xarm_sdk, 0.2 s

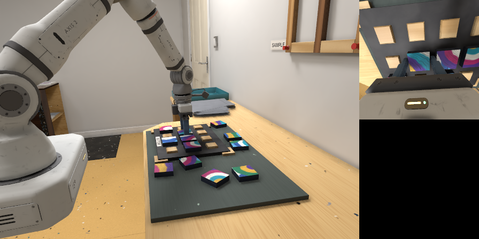R 521 307 839, 0 0 -100, -8 -100 0, 60. Base. Camera 311 -566 1156, 21 94 -28, 97 -23 -6
arm.set_servo_cartesian([520.7, 307.0, 839.2, -180.0, -0.2, -4.5])
arm.set_gripper_position(466)
base.move(0.0, 0.0, 0.0)

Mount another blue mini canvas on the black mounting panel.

arm.set_servo_cartesian([520.9, 307.1, 843.9, -180.0, -0.2, -4.5])
arm.set_gripper_position(527)
